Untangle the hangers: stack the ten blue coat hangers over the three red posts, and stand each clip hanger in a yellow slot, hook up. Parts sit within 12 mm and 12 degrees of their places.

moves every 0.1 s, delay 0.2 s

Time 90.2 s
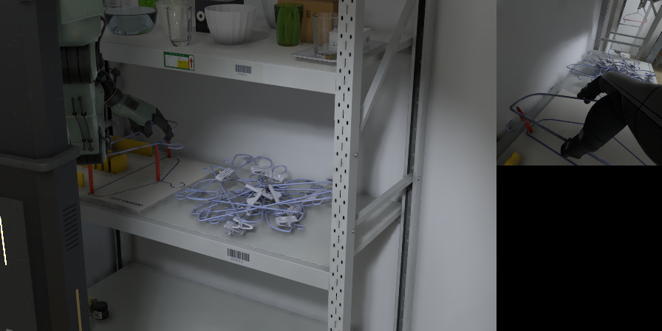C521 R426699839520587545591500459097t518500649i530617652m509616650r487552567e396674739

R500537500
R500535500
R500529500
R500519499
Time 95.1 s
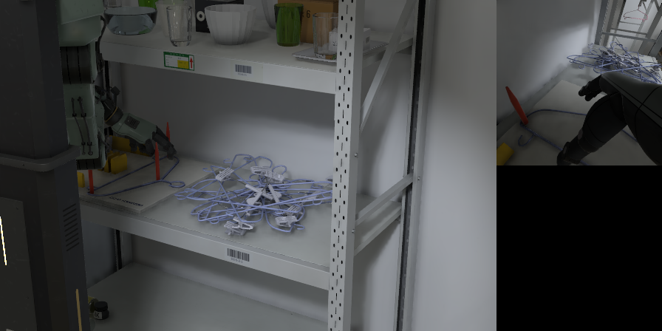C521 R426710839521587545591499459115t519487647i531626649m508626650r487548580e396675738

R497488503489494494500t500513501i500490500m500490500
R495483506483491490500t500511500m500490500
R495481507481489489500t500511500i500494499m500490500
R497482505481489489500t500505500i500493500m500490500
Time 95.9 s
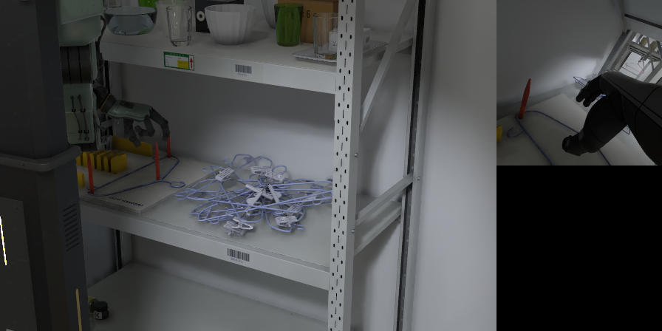C521 R426699839535593511594467488074t520510649i530603650m508603650r487548580e393665748

R551499481484499503500t500499500r500500501
R550499481485499503500i500497500m500497500
R551499480485499503500
R553500479484499503500i500497500
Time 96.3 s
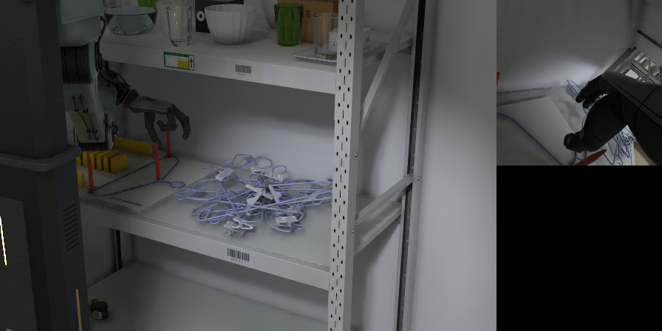C521 R447698831532594489595468500070t519513649i530604650m508601650r487549580e404666748

R554500480484500503500t500508500m500496500r500500498
R554500480484499503500t500500499i500500499m501500500r500500499
R553500479483497506500t500498500i500499500m500501500
R552502477482495508500r500500501
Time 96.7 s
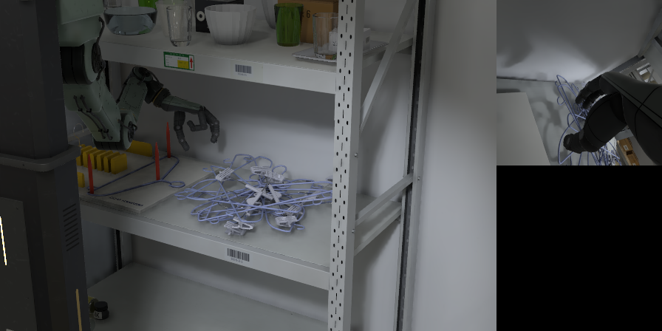C521 R470698821527590466596475508064t520516649i530600650m508598650r487549579e416664749

R552504476482493511500
R551506476482492514500
R548506477482492514500
R542505480484492513500
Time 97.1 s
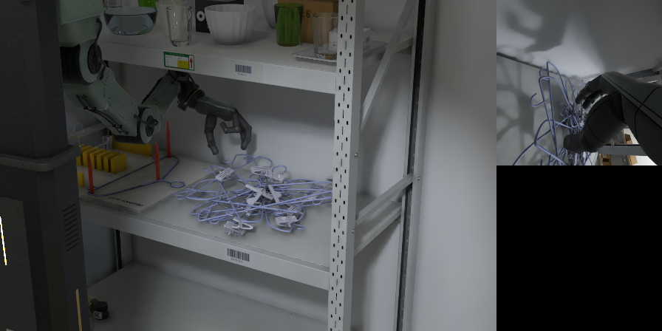C521 R493699809517581444598494521068t519512649i530600650m508600650r487548580e431659750

R528503486490494509500
R515502492495497505500
R506501497
R501499500500499500500
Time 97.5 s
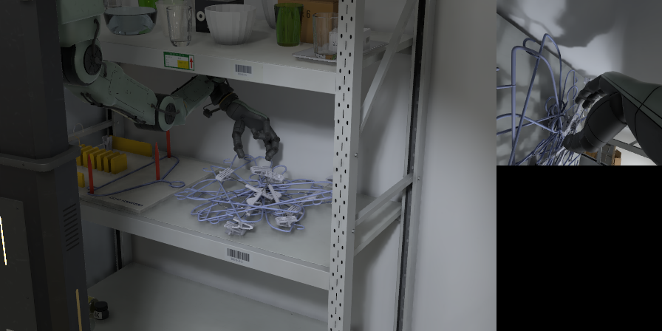C521 R509700801510570429594516530068t519512649i530600650m508600650r487549580e441651751

hold
R500500500
R500500500
R501504496
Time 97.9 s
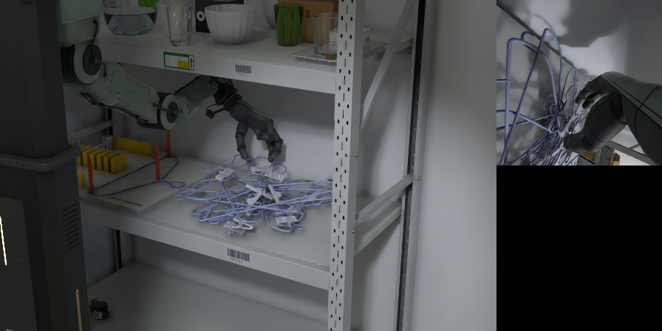C521 R510700800510569429594518531068t519512649i530600650m508600650r487549580e441652751

R501509491500500499500
R502514486
R502516484
R502512487
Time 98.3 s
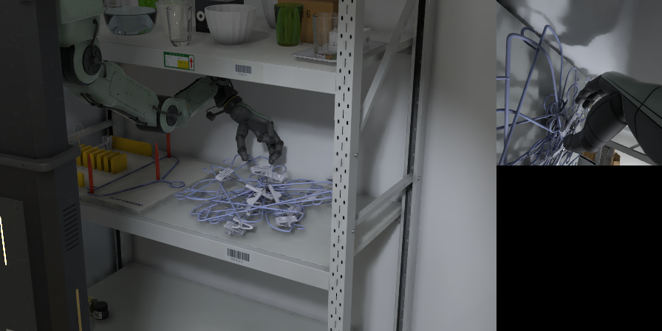C521 R510703798511569429594517531068t519512649i530600650m508600650r487549580e441657747

R501507492
R500503496
hold
R500500500
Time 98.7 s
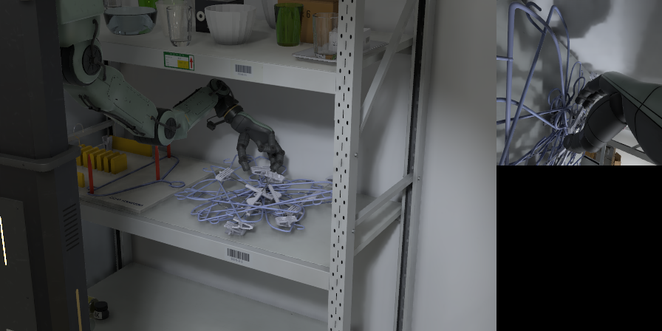C521 R511708793511569429594517531068t519512649i530600650m508600650r487549580e440661744

hold
Rt500502500i500499500m500498500
Rt500505500i500496500m500495500
Rm500495500
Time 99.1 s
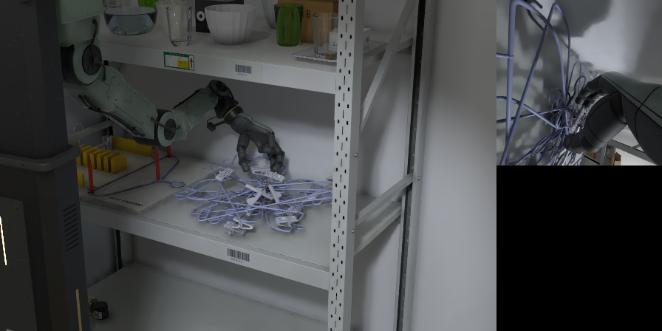C521 R511708793511569429594517531068t519512649i530600650m508600650r487548580e440661744

Rt500504500i500496500m500495500
Rt500504500i500495500m500495500
Rt500504500i500495500m500495500
Rt500504500i500494500m500495500
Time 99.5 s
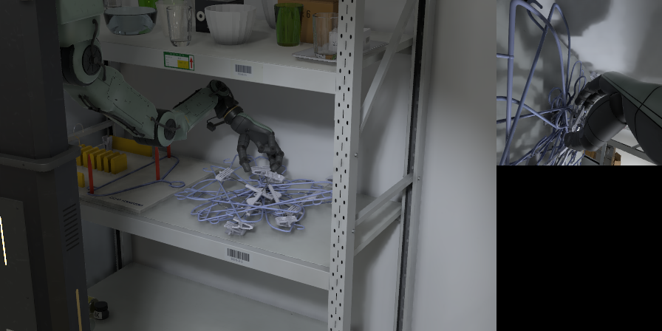C521 R511708793511569429594517531058t520517649i530595650m508594650r487548580e440661744

Rt500499500i500494500m501500500
Rt500501500i500498500m500499500
Rt500510499i500496499m500495499r500500498
Rt501521496i500492498m499491497r500500496
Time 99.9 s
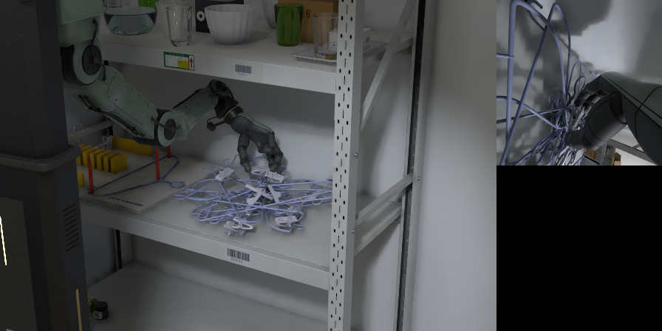C521 R511708793511569429594517531053t520518649i530589651m508591650r487548580e440661744

Rt502526494i499488497m500488496
Rt502524495r500500496
Rt502525495i499487498m500486497r500500497
Ri500491498m499485496r500500497
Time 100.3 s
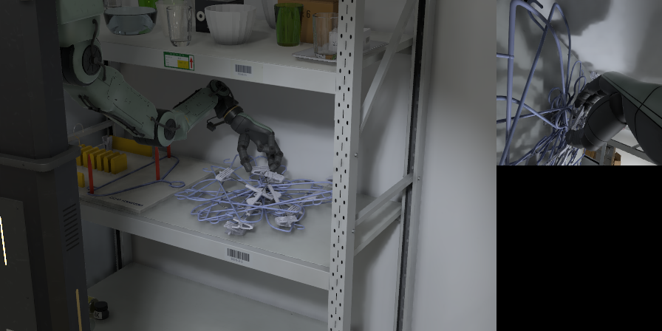C521 R511708793511569429594517531047t520522648i530586649m509590650r487549575e440661744

Ri500493499r500501497
hold
Ri500494499r500501497
hold
Rr500501497
hold
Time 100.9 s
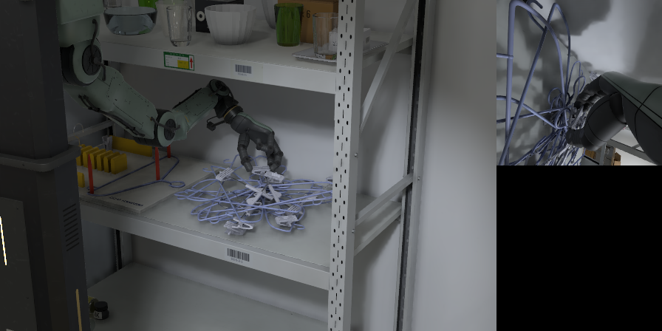C521 R511707793511569429594516531045t520522648i530584649m508590650r487550569e440661744

hold
R504499501501503504500r500501499
R507497503502505507500
R508496504503505509500t502522495i500490498m500487497
R507497504503505508500t503512497i500491498m500491498
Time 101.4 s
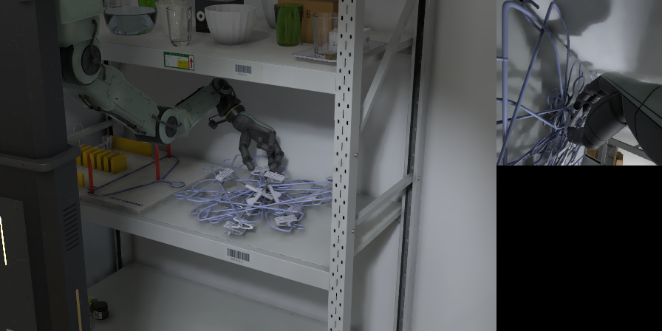C521 R512707793505571429594521527022t518538645i530579648m508580647r487551567e443657746

R505497504502503505500t503506499i500493499m500494499
Rt502503500i500495500m500495500
Rt501501501m500496500
Rt501502501i499496500m500496500
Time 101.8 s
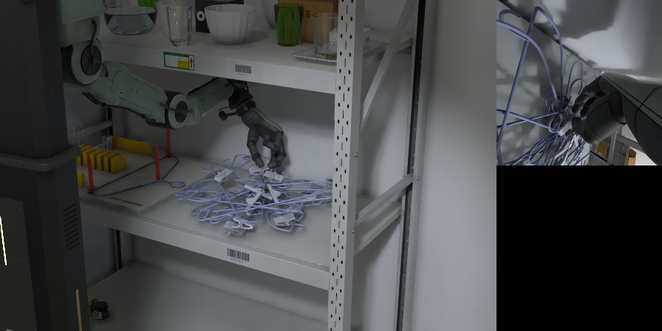C521 R514706794496572431593528524007t520546644i530572648m508573647r487552567e448650749

Rt501504500i499495500m500495500
R500500500t502505499i499494499m500495499
R500499500t502507498i499493498m500494498e499507500
Rt503509497i499493498m500494498e499513500
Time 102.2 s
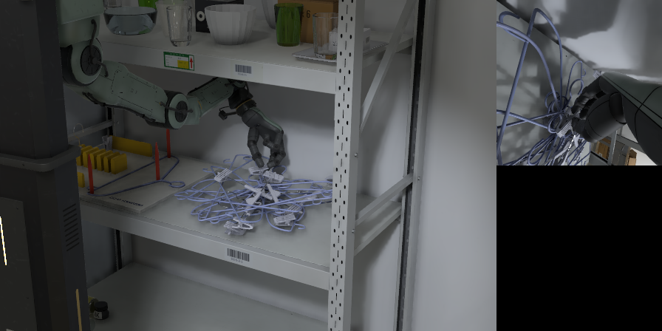C521 R514706795496572431593528524005t519546646i530570649m508570648r487552567e448650749

Rt503511496i499493497m500494497e500516500
Rt503511496i499493497m500494497e500516500
Rt504512496i499491497m499492497e500516501
Re500516501
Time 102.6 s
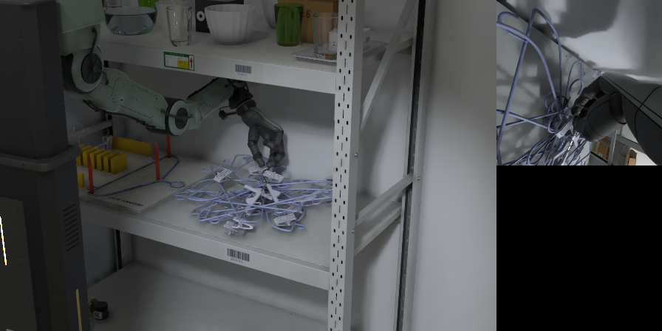C521 R514706794496573431593528524000t517550644i530568648m508569647r487552567e448657748

Re500515501
Rt504510497i498491498m500495499e500513502
R500501500m500495499e500511501
Rt505511496i498491497m500494498e500508501
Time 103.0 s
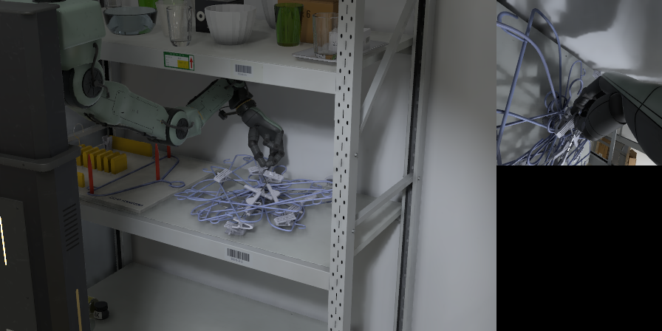C521 R514706794496573431593528524000t517552644i531566649m507564647r487552567e448663749

Rt505513496i498489497m500494498
Ri498489496
Rm500493497
Rt505514495i497488496
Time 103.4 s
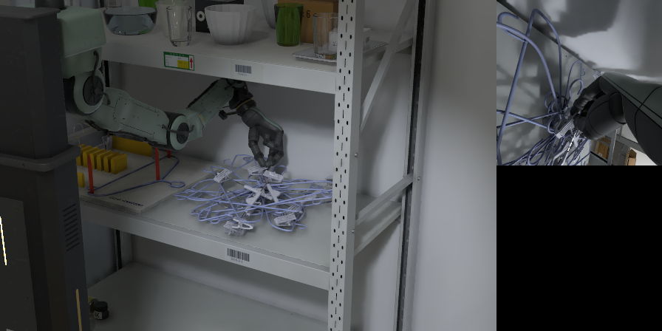C521 R514705795496572431593528524000t517552645i531566650m507563648r487552567e448665749

hold
Rt505515495m499493497
R501500500501501501500t505515494i497487495m499492497
R504498502502503504500t505516494
R507496503503504507500
R509494505504504508500m500492496
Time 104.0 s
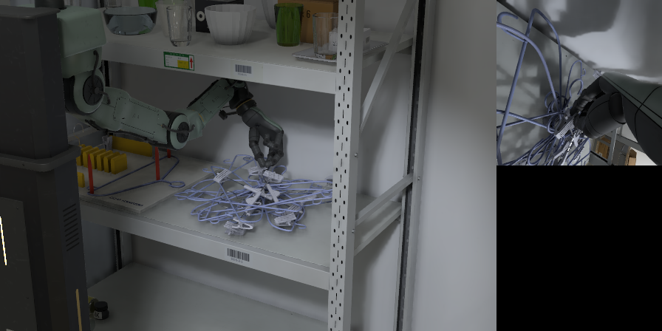C521 R514705795494573431593529523000t517551646i531565650m507562648r487552567e450662750

R508495505504504507500
R504497503i497487495
hold
hold
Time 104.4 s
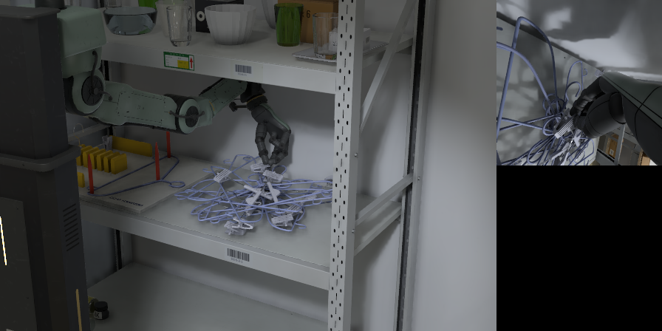C521 R517703796482574435590538518000t518551646i531565650m507561648r487552567e456652752

hold
Rt504515494i497489495m500494496
Rt503502499i499500499m500504500r500499504
Rt502481502i502517501m501520502r500499507
Rt502472503i501520500m500526502r500497511
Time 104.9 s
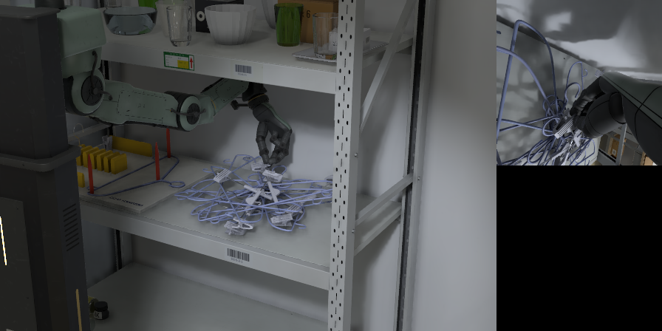C521 R517703796482574435591538519000t518551646i531565650m508562648r487551567e456653752

Rt501471502i499521499m500524502
Rt500484500i498515498m500518500r500499505
Rt500495500i499506500m500506500
Rm501500500
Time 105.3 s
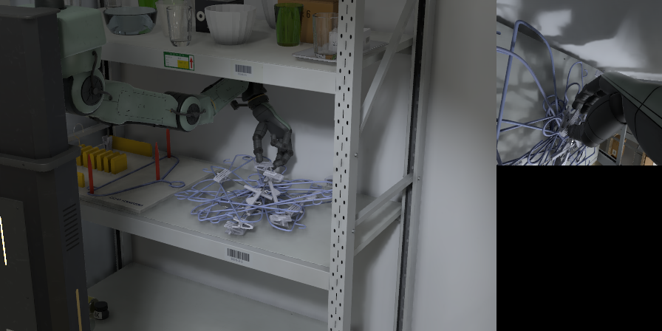C521 R517704796482574436591538519046t520523649i531589650m508589650r487548579e456653752

hold
Ri500499500
Ri500499500
Rm499500500
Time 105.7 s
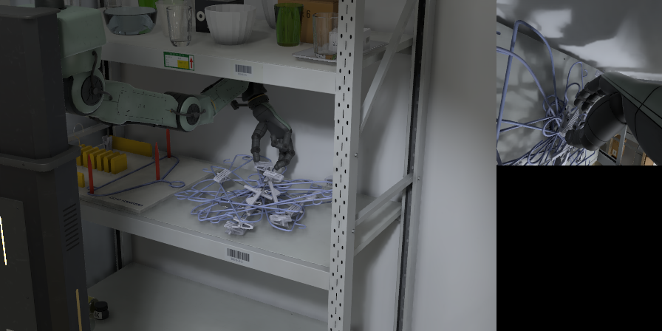C521 R517704796482575436591538519051t520521649i531591650m508591650r487548580e456653752

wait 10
R499499501
R496497503
R491494506
R485489510
R481485513500501499500
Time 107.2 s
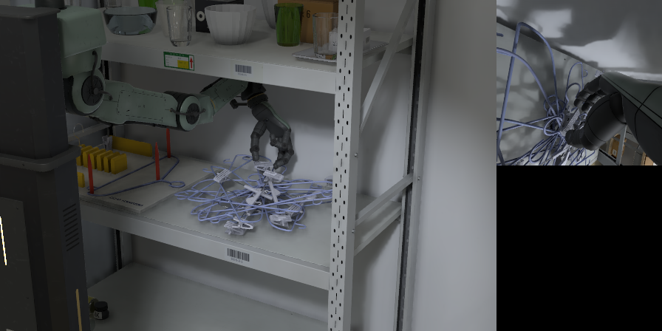C521 R515702798482575436591538519051t520521649i531591650m508591650r487548580e455652753

R482484511501502495500
R485485507501502490500
R489486502502503484500
R491485500502505480500
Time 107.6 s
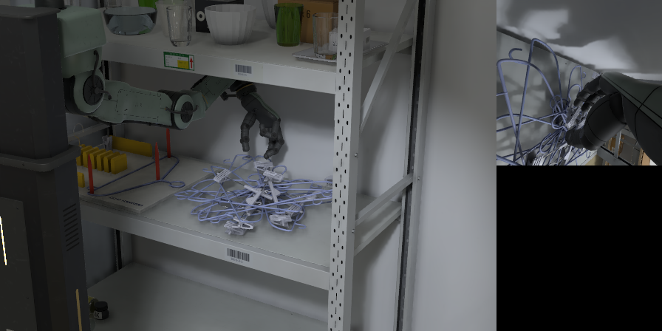C521 R508696802487577437594530517051t520521649i531591650m508591650r487548580e449655755

R491485499502505479500
R492487500502504481500
R495492500501503487500
R498496500499502493500
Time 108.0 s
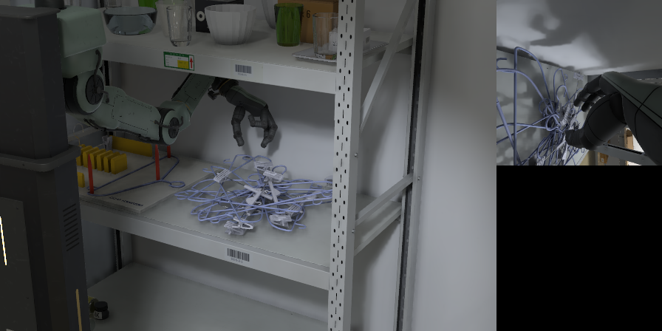C521 R505689803507581441599500511051t520521649i531591650m508591650r487548580e439665754

hold
hold
R503500495499498501500i500499500
R507500488498494502500t500504500i500495500m500496500
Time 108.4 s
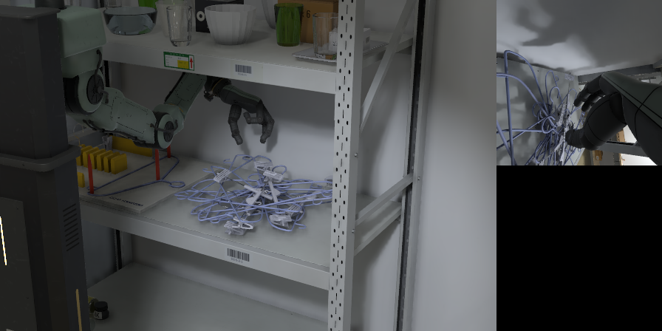C521 R504688803511580441599494510051t520521649i531591650m508591650r487548580e438666754

R514500477495489504500t500508500i500492500m500493500
R520500469493484505500t500510500i500490500m500490500
R524500462492481506500t500511500i500490500m500490500
R526499458491480507500t500510500i500494500m500489500
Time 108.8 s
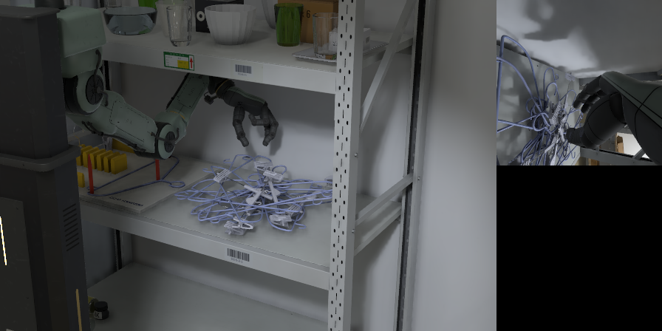C521 R510688794517577438597500526036t520528649i531583650m508584650r487548580e440675746

R527499455490478508500t500503500i500494500m500496500
R528500453489476508500t500503500i500496500m500496500
R529500452489476508500t500501500i500498500m500499500
R530499452489477508500t500509498i499496499m500495499r500500498
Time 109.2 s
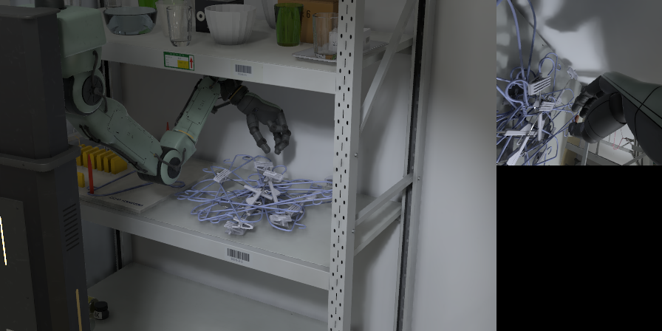C521 R523688774530570435581517556019t520536649i531574650m508575650r487548580e445687732

R525502460490477508500t499502500i500499500m500499500r499500500
R519507470490478508500t500503499i500497499m500499499r499500500
R512514484491479508500t500498501i500501500m500501501r500500501
R506519496492478508500
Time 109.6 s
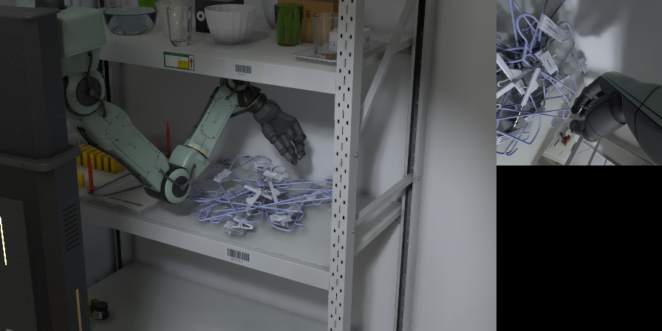C521 R535689756545565438553536577012t520541648i531572650m508573649r486548579e451692720

R503523501491477508500
R503525502491477509500
R503524502492477509500
R503522502493478509500
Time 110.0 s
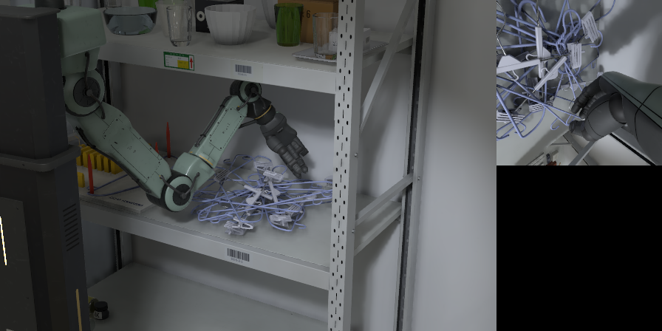C521 R537698756557563448519552583014t520539649i530573650m508573650r486548580e452695715

R502516501495484506500
R502508501497492503500
hold
R500500500
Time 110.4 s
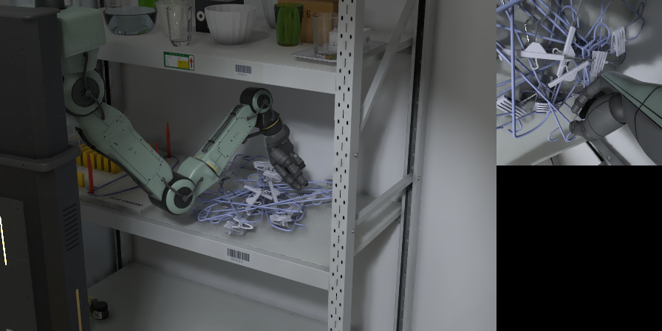C521 R539706757563565457493560580014t520539649i530573650m508573650r486548580e454695713

hold
hold
R504504498
R508509495500499500500
R512514492
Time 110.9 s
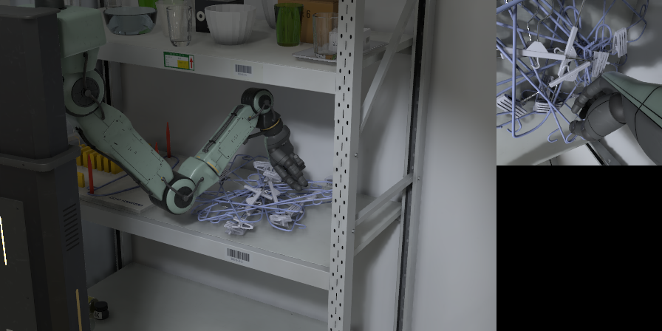C521 R539706756563565457493560580014t520539649i530573650m508573650r486548580e454695712

R514516491501500501500
R511512493
R507507495
hold
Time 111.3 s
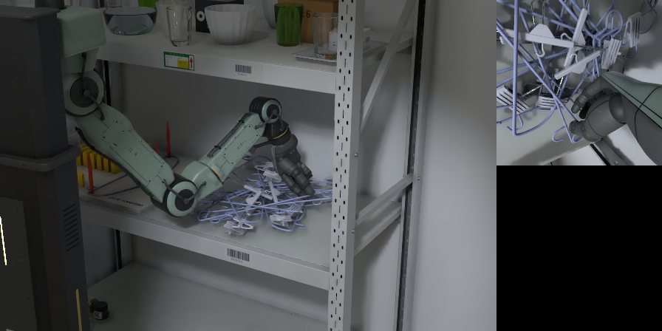C521 R545712753562566458492559580014t520539649i530573650m508573650r486548580e455695710

Rm501501500
hold
hold
Rt500504500i500497500m500496500
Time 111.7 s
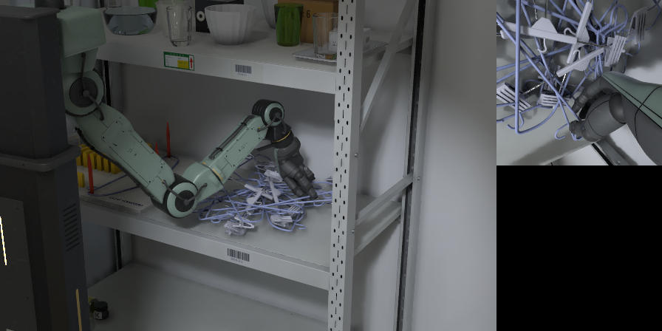C521 R545713753562566458492559581014t520539649i530573650m508573650r486548580e455695709

Rt500506500i500496500m500495500
Ri500496500m500495500
Rt500505500i500496500m500495500
Rt500505500i500496500m500495500
Rt500503500i500495500m500499500
